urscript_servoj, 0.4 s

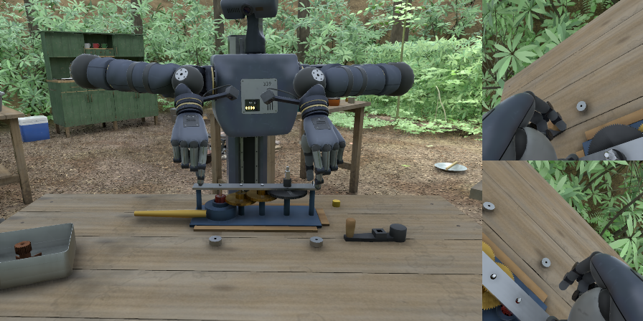R joints 105 58 -104 117 64 -69 67, 543 -232 112, -1 0 -100, 100 -3 -1, 24, tips 15 20 124, 16 74 126, 6 43 75, -10 41 66, -21 39 59. L joints 93 19 -91 91 -122 78 -107, 605 9 107, -1 0 -100, -100 3 1, 21, tips 15 -21 124, 16 -72 125, 6 -43 73, -10 -40 65, -22 -39 59. Torso joints 582. Base. Camera 1305 -274 360, -95 17 -27, 18 98 -1
servoj([1.8408, 1.0097, -1.8141, 2.0345, 1.1101, -1.1958, 1.1631]) # right
rq_move(192) # right
set_thumb([0.015, 0.020, 0.124]) # right
set_index([0.016, 0.074, 0.126]) # right
set_middle([0.006, 0.043, 0.075]) # right
set_ring([-0.010, 0.041, 0.066]) # right
set_little([-0.021, 0.039, 0.059]) # right
servoj([1.6273, 0.3397, -1.5833, 1.5914, -2.1227, 1.3677, -1.8615]) # left
rq_move(199) # left
set_thumb([0.015, -0.021, 0.124]) # left
set_index([0.016, -0.072, 0.125]) # left
set_middle([0.006, -0.043, 0.073]) # left
set_ring([-0.010, -0.040, 0.065]) # left
set_little([-0.022, -0.039, 0.059]) # left
set_torso([0.582])
set_base([0.000, 0.000, 0.0000])

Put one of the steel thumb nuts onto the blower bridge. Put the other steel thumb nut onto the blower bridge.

servoj([1.7660, 0.9655, -1.8036, 1.8301, 1.2533, -0.9562, 0.7258]) # right
rq_move(190) # right
set_thumb([0.015, 0.019, 0.124]) # right
set_index([0.015, 0.074, 0.125]) # right
set_middle([0.006, 0.044, 0.075]) # right
servoj([1.5788, 0.1330, -1.6247, 1.2416, -2.1796, 1.4160, -1.7033]) # left
rq_move(192) # left
set_thumb([0.015, -0.020, 0.125]) # left
set_index([0.015, -0.073, 0.126]) # left
set_middle([0.006, -0.043, 0.075]) # left
set_ring([-0.010, -0.041, 0.066]) # left
set_little([-0.021, -0.039, 0.059]) # left
set_base([0.000, 0.000, -0.0002])
